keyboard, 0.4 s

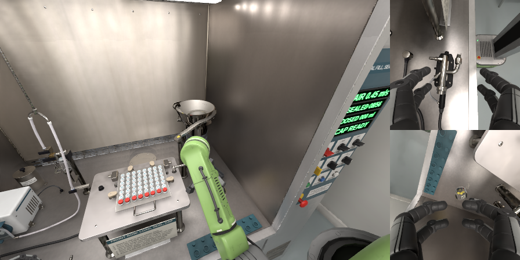R 62 523 431, 24 93 29, -76 -1 65, 24, tips 19 -20 130, 18 20 131, -18 20 130, -18 -20 130. L -538 671 166, 47 86 17, 35 0 -94, 94, tips 19 55 146, 18 -55 147, -18 -55 146, -18 55 146. Base. Head -21 31. Camera 826, 0 52 86, 100 0 0

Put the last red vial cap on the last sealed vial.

R> d15 r1 s3
